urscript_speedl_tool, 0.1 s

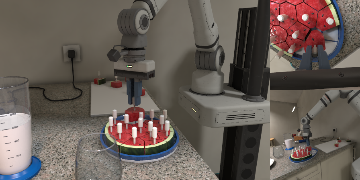R -4 228 674, 0 100 0, -86 0 52, 11. Camera 323, 0 28 96, 100 1 0

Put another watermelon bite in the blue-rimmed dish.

speedl(in_tool([0.003, -0.007, 0.071, 0.00, 0.00, 0.00]), a=5)
rq_move(236)
